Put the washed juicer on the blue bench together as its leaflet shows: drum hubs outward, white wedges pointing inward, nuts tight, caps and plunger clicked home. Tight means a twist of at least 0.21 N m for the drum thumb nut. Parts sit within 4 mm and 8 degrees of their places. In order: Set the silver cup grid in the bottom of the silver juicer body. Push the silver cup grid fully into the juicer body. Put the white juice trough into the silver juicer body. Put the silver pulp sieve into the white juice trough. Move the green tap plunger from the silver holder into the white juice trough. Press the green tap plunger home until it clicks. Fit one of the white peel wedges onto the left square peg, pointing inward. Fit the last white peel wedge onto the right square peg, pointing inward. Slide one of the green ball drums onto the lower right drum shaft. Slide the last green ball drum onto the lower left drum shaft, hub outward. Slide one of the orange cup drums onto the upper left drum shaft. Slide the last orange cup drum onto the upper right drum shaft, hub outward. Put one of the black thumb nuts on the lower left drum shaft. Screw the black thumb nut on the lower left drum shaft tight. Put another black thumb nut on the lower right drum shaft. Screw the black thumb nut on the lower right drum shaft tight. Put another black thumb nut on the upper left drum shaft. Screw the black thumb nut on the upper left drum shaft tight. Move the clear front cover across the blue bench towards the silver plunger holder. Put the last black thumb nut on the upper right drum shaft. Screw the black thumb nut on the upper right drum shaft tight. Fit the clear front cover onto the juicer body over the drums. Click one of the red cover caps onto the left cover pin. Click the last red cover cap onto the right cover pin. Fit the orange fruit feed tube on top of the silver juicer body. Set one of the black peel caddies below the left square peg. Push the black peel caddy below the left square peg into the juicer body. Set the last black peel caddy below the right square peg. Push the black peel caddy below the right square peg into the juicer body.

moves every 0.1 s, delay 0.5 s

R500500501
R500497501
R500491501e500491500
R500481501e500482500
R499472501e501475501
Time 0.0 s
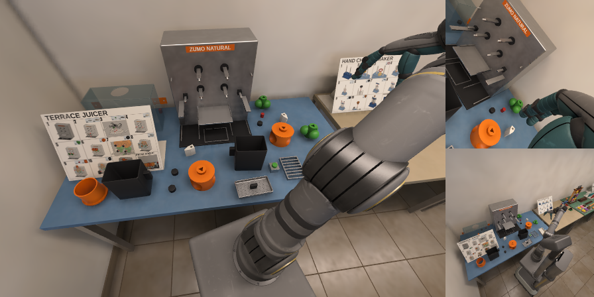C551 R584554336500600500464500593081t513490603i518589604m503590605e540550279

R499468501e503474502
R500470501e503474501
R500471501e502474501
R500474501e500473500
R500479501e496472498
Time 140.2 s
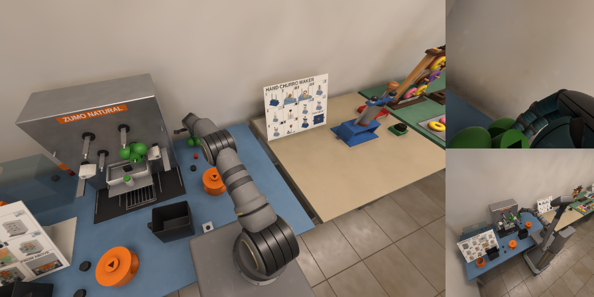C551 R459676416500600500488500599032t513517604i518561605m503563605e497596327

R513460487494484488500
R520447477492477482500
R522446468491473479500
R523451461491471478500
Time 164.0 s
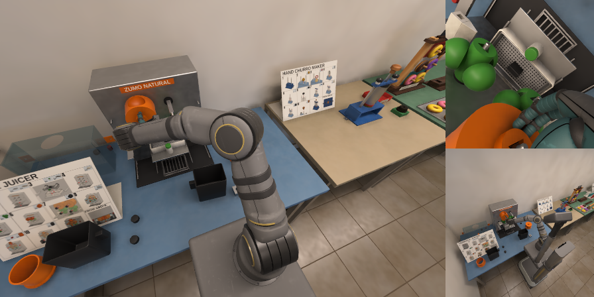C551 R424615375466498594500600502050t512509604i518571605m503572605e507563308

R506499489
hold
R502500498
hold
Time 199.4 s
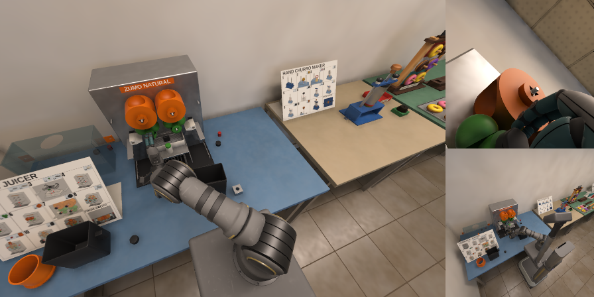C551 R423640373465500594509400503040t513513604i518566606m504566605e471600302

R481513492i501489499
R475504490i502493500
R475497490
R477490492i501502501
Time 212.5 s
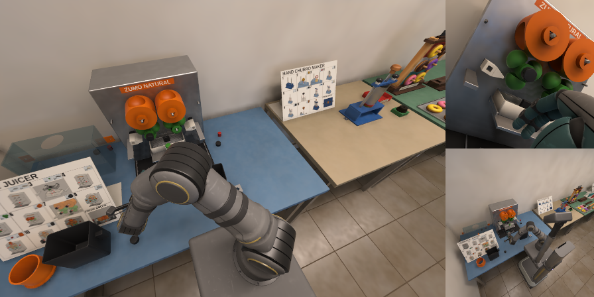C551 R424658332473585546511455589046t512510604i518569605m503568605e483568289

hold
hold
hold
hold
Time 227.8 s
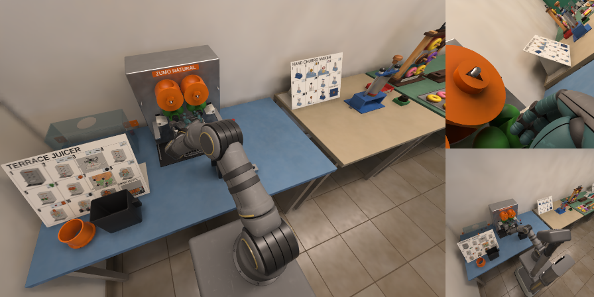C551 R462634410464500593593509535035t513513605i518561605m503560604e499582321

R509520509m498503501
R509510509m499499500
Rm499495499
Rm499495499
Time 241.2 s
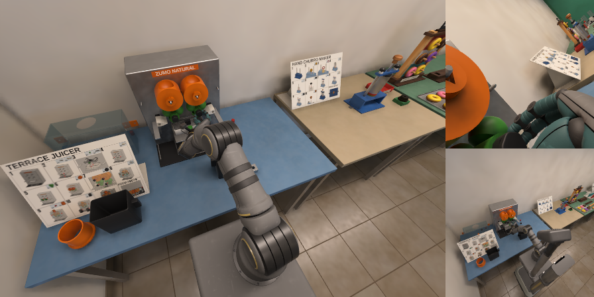C551 R472639415464500593593497536026t505519604i520557605m503557605e499585323

R503499495t502501501
R505499489
R506500485
R507499484
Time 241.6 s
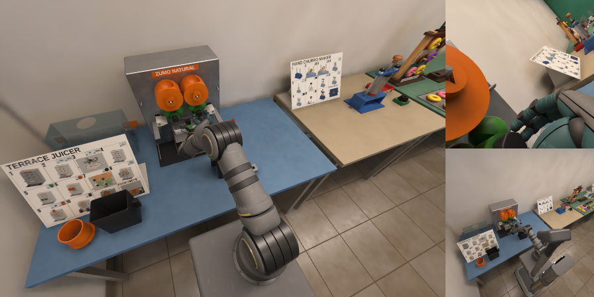C551 R472639415464500593593497536041t510511604i519565605m503565605e499585323

R505500488
hold
hold
hold
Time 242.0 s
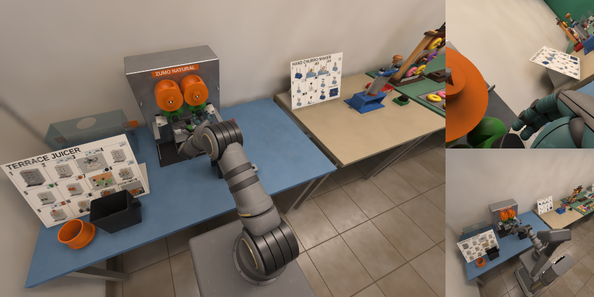C551 R472639414464500593593497536042t512512605i518566605m503566605e500584323

hold
hold
R505496489t500498500i500502500m500502500
R510494478500499499500
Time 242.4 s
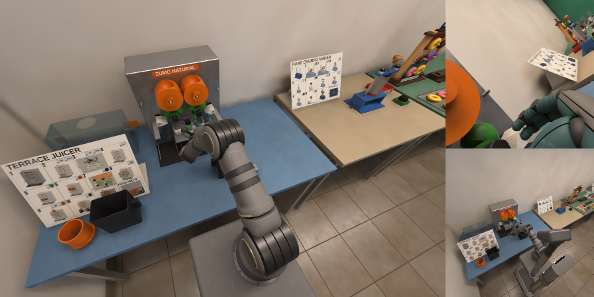C551 R474639410464500593593497536042t513512605i518566605m503566605e500581322

R513492474499497496500m500502500
R514493477498494493500
R511496485498495494500
hold
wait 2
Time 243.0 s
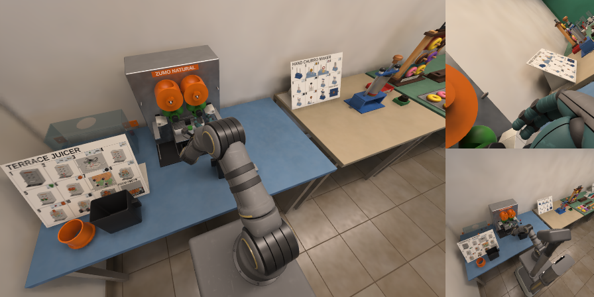C551 R475638406464500593593497536044t513511605i518568605m503568605e501579320

hold
hold
hold
R500499500
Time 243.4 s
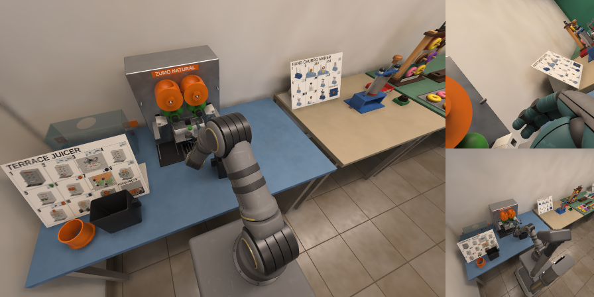C551 R478637400459504591591492541045t512511605i518568605m503569605e503574317

hold
R499499500
R500499501
R500499501
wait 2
B502497500
B508487500
B516474500
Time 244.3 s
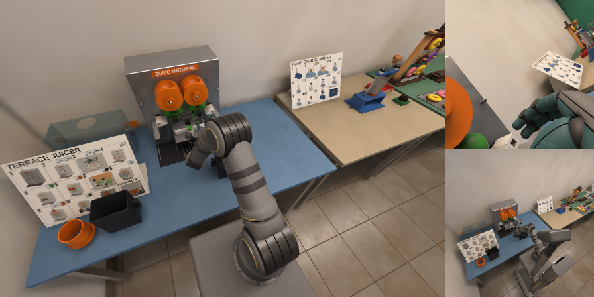C551 R478636400459504591591492541045t512511605i518568605m503569605e503573317

B524463500
B528457500
B529455501
B527457501
B522465500
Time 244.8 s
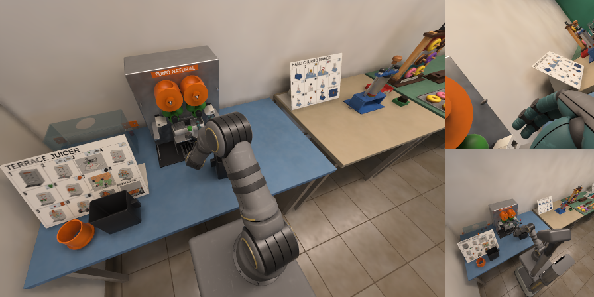C551 R479636401459504591591491541045t512510605i518568605m503569605e504573318

B515477500
B507490500
hold
hold
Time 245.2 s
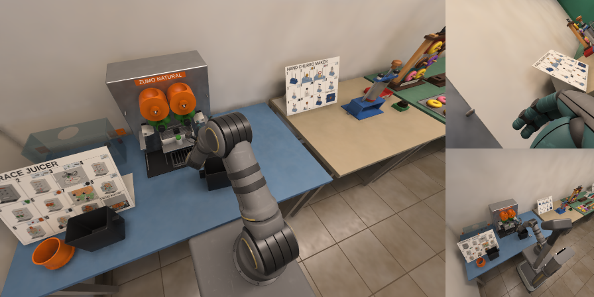C551 R478636400459504591591492541045t512510605i518568605m503569605e503573317

hold
hold
hold
hold
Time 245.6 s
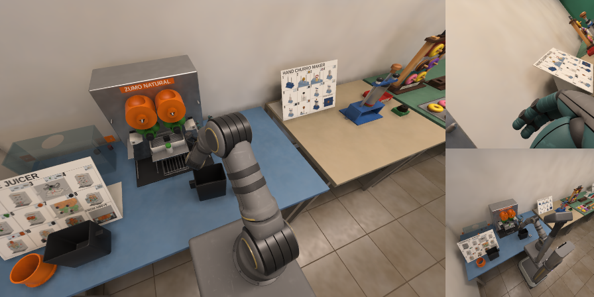C551 R478637400459505591591492541045t512510605i518568605m503569605e502573316

R506501497497493491500
R512502495494485482500
R516505495492480475500
R517507497491478473500
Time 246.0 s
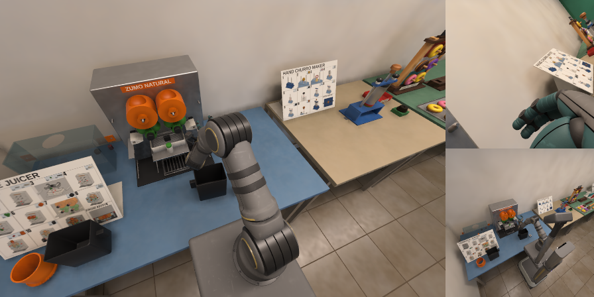C551 R478636400459504591591492541045t512510605i518568605m503569605e503573317

R515511501491477472500
R515513505491477472500
R513516508491477472500
R513518510491477472500
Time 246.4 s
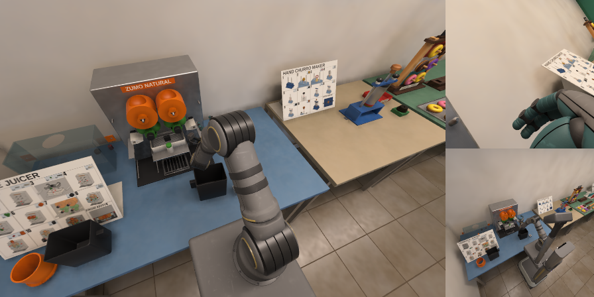C551 R480637399452513587585483550045t512510605i518568605m503569605e505571316

R511520512491477472500
R510521514491477472500
R510524516491477471500
R509526518491476471500
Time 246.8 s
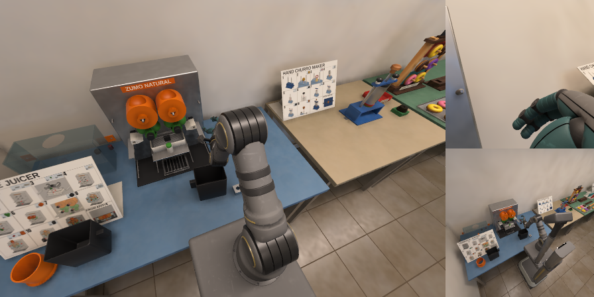C551 R484641399439538570561466571045t512510605i518568605m503569605e510566313

R508529519490476471500
R507530520491477471500
R507532520491477471500
R506534521491477472500
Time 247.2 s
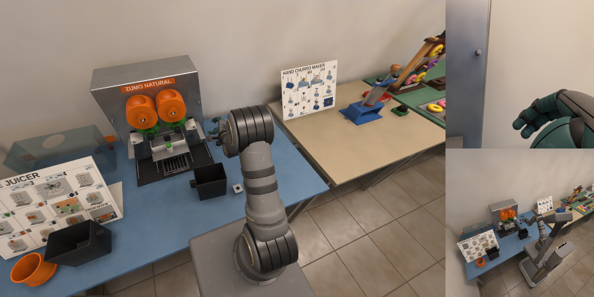C551 R487649403440563549528459587045t512510605i518568605m503569605e514566314

R505537523491477472500e500534523
R505539524492477471500e487541523
R503542523492477471500
R502541519492479472500
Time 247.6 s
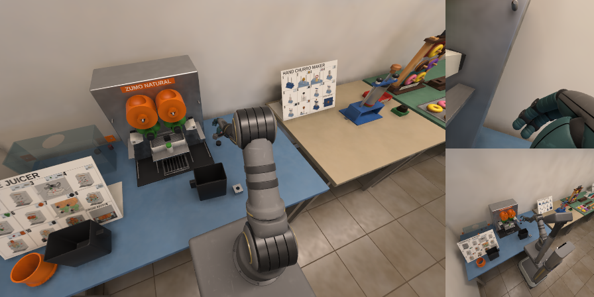C551 R490659408454585526490466594045t513510605i518568605m503569605e517570319

R501530512494485480500
R500516506497492488500
hold
hold
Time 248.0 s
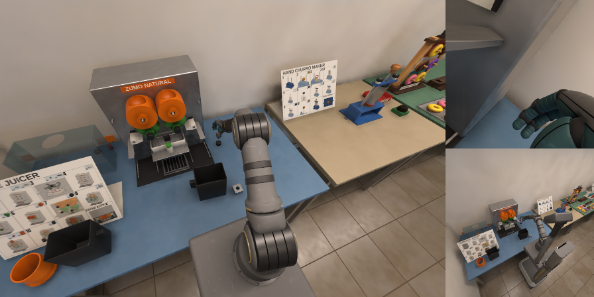C551 R492672415479597508458483589045t513510605i518568605m503569605e518581327

hold
hold
R501512499500497500500
R500524499500496500500
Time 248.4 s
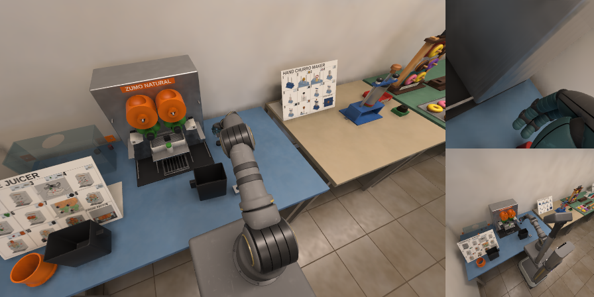C551 R493682419499600500442500581045t513510605i518568605m503569605e510595331

R501532499500496500500
R500531499
R501526499
R500519500
R500511500
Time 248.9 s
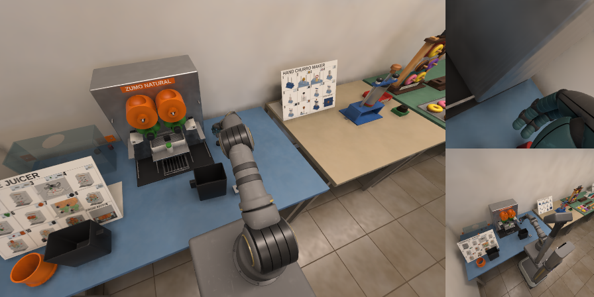C551 R493682419500600500441500581045t513510605i518568605m503569605e510596332

R500505500
hold
hold
hold
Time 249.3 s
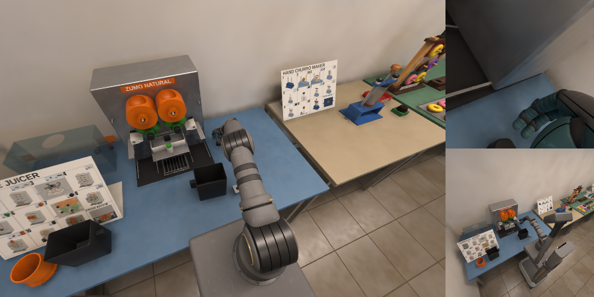C551 R493692418500600500438500579045t513510605i518568605m503569605e511603334

Rt500505500i500495500m500495500
hold
Rt500505500i500495500m500495500
Rt500505500i500496500m500495500
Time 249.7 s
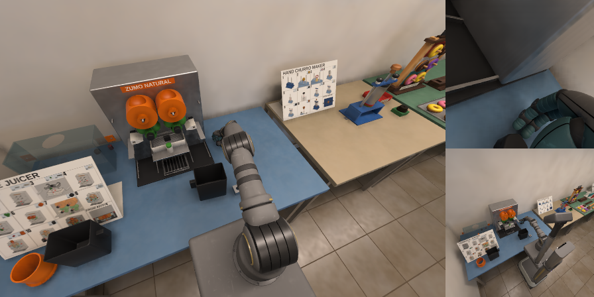C551 R493695418500600500438500579045t513510605i518568605m503569605e512605334

Rt500505500i500496500m500495500
Rt500505500i500496500m500495500
Rt500505500i500496500m500495500
Rt500503500i500496500m500497500
Rt500500499i500498500m500500499
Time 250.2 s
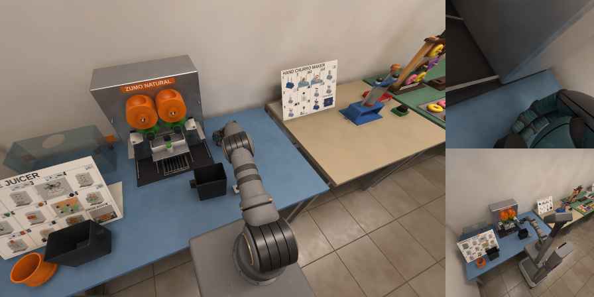C551 R493695418500600500438500579035t513515605i518563605m503563605e512605334

Rt500506498m500498499
Rt501511498i500497499m500497499
hold
R500495500i500496499
R500485500t500508498m500496499
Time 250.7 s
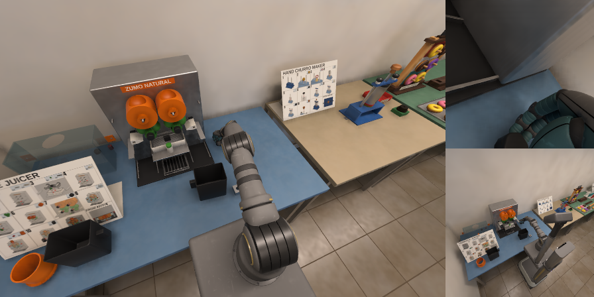C551 R493695418500600500438500579026t513519605i518558605m503558606e512605334

R500481500i499495499
hold
hold
hold
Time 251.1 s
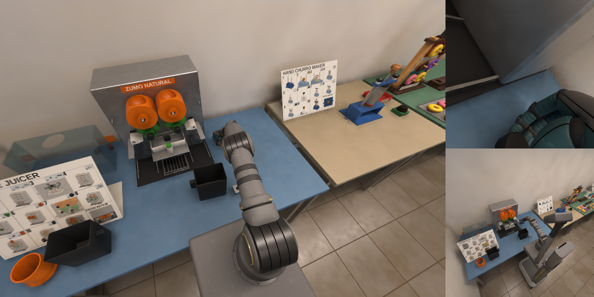C551 R493695418500600500438500579025t513521605i518558605m503559605e512605334

hold
R500475495501502503500
R499451490503504506500
R495432482505507510500
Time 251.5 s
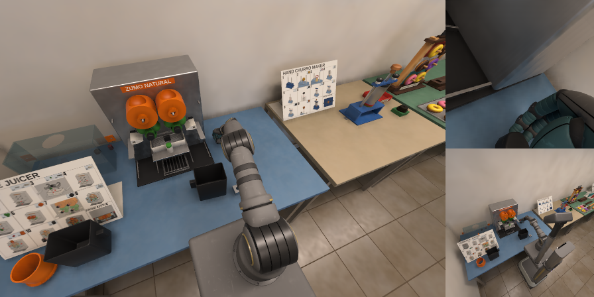C551 R493691419500600500438500579025t513521604i518558605m503559605e511602333

R492428476506510514500e515429470
R488428471506513517500
R485429467507514519500
R482432464507515520500
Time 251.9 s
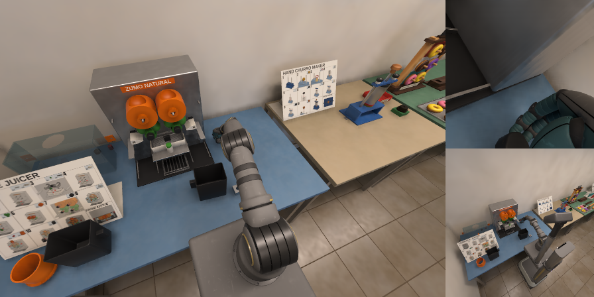C551 R493689418500600500438500579025t513521604i517558605m503559605e511600333

R479435461508516520500
R475438459509517521500
R471441458509517523500
R468445457510518525500
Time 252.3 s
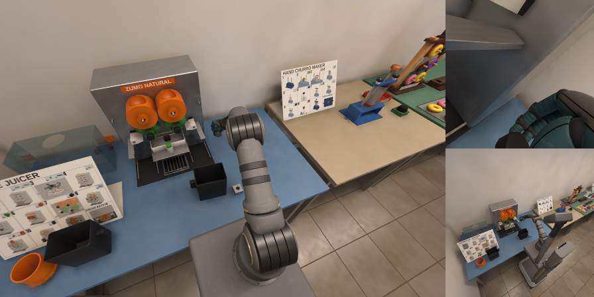C551 R490667412486599508448486584025t513521604i517558605m503559605e515578325

R466448457510520526500
R463452457511521527500
R461457457511522527500
R461464459511522527500
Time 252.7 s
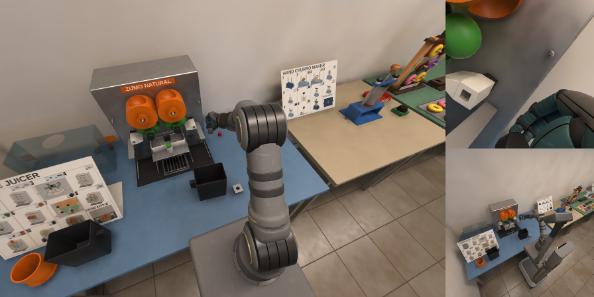C551 R483644400466592521469468590025t513521604i517558605m503559605e518561309

R460470461511522526500
R457476464511522527500
R455482467511522527500
R452488470511522527500
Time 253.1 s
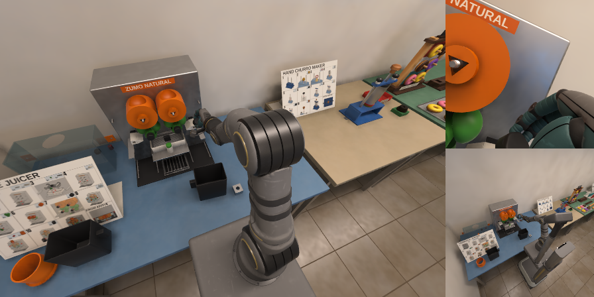C551 R470626387448575541500452588025t513521604i517558605m503559605e517552291

R451494474511522528500
R449501479511522528500
R449508486511522528500
R453515498511521526500
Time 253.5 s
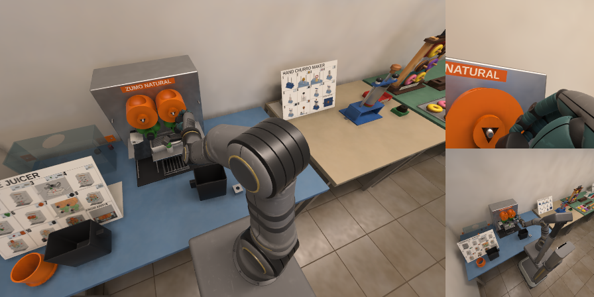C551 R456614374441552562535447577024t513521604i517558605m503558605e514550284

R460518508510518524500
R474514511508513516500
hold
R497502503502502504500t499507499
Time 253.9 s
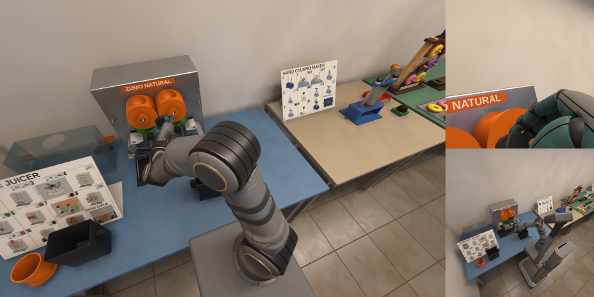C551 R441609366447525581568455558024t513521604i517558605m503558605e499557289

hold
hold
hold
R500499504
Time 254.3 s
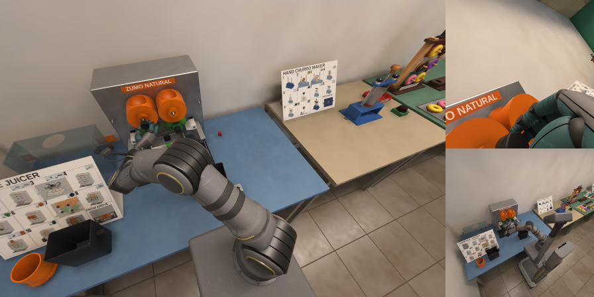C551 R427614367463503593589471536024t513521604i517558605m503558605e480574295

R499499508
R498499509t501508498
R498499507
R499499505
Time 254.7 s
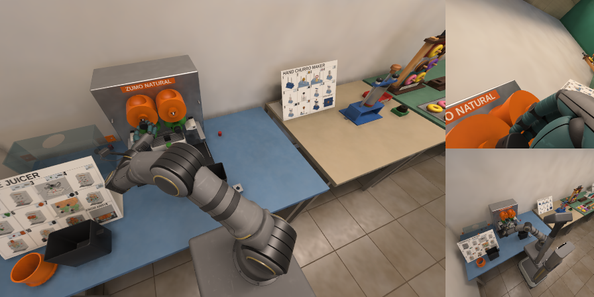C551 R426614368465500594590473534025t512521605i517557605m503558605e479577296

R499499505
R500500505
R500500505
R500500505
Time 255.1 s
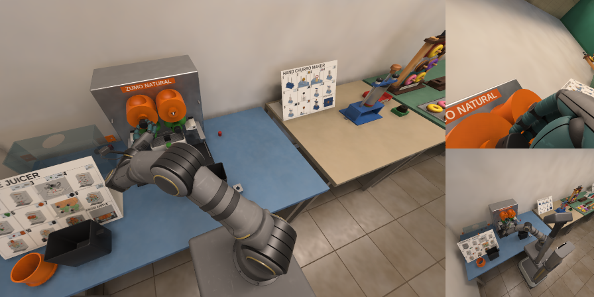C551 R425614369465500594590473534025t511521605i517557605m503558605e478577296

R500499504
R500500503
hold
hold
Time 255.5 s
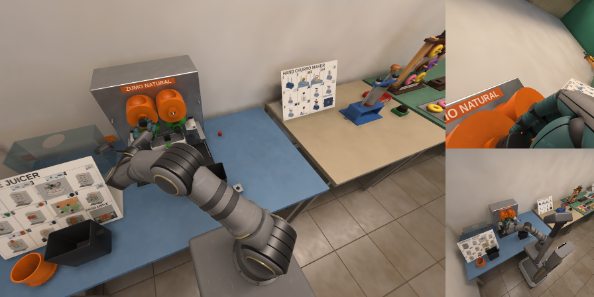C551 R425614371465500594590473534025t512521604i517557605m503558605e478578297

hold
R501500501491500521500
R502500501483500543500e513484501
R502500501477500560500
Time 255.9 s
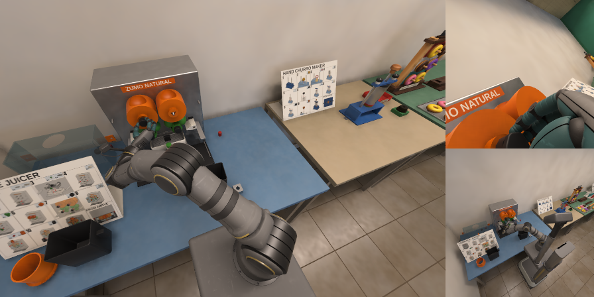C551 R424614372465500594590473534024t512521604i517557605m503558605e478579298

R502500501475500567500t502508499
R502500501473500569500
R502500501473500569500
R502500501473500568500
R501501501473500568500
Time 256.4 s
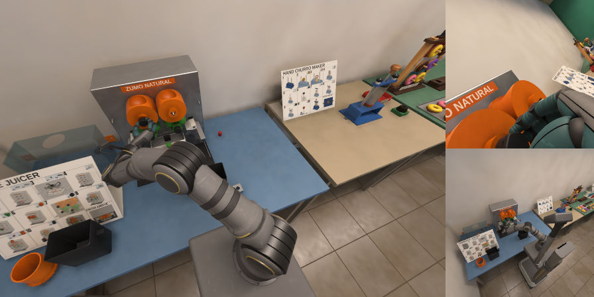C551 R425614372464500593593493535024t512521604i518558605m503558605e479577298

R501501501473500569500
R501501501475500565500
R501501500481499547500
hold
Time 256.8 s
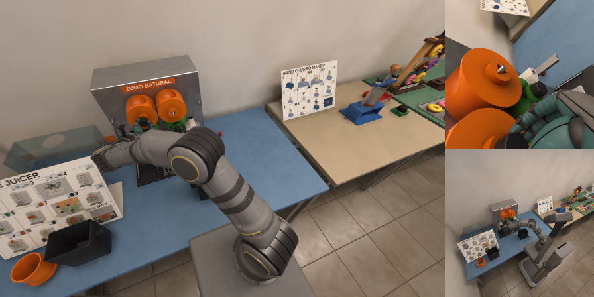C551 R425614372464500593569568526025t513520605i518557605m503558605e490567299

R500500500495499510500
hold
Rt500505498i500498499m501497499
Rt499506498
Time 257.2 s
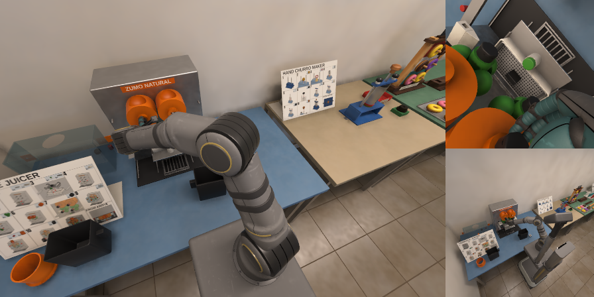C551 R425615372464500593499600500024t513521605i518557605m503558605e504557297

Rt500503500i500499500m500499500
R501500500t500500501i500500501m499500500
Ri500501500m499501500
Rt500499500i500501500m500502500
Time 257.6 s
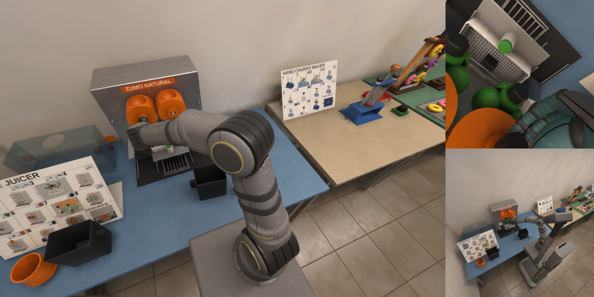C551 R425615372464501593477597490024t513521605i518557605m503558605e507556295

Rt500498500i500502500m500503500
Rt500497499i500503500m500503500
Rt500493499i500506500m500506500
Rt500495500
Rt500497500
hold
R501497500
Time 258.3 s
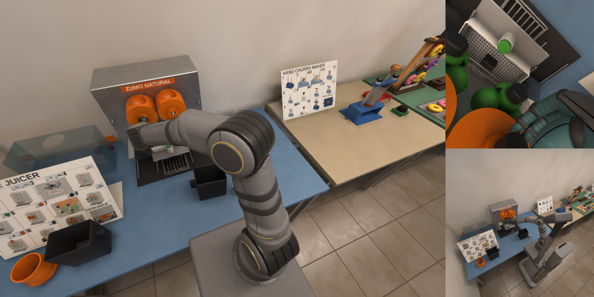C551 R425615372464501593477597490029t513518605i518559605m503560605e508555295

R503492499501501500500
R499488497
R492487495
R487485494
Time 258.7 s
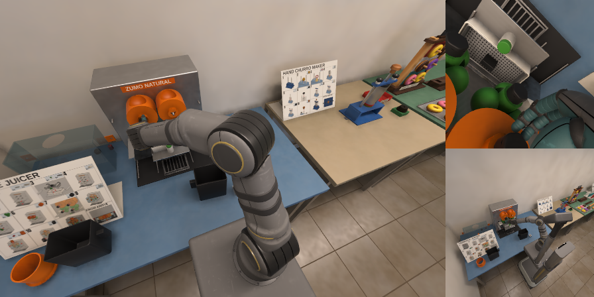C551 R425615372464501593477597490040t513513605i518565605m503566606e508555295

R487480495i499497500
R495477497i499494500
R506477502i499492500
R517482506i500490500
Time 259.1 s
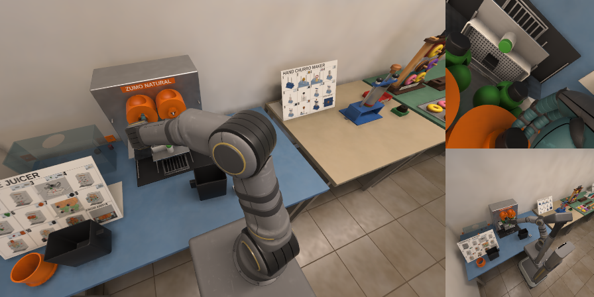C551 R425613371464500593477597491041t513513605i518567605m503566606e508555294

R524490509i501490499
R528500511i501493499
R526507512i501499500
R523513511i501503500m501500500
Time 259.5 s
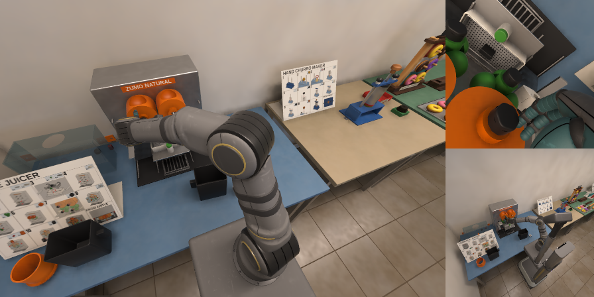C551 R422607369464500593477597491044t513513605i517571606m503566606e508555294

R519521510i501505501
R510524508m501507502
R497524503m502510502
R486518499m501512503
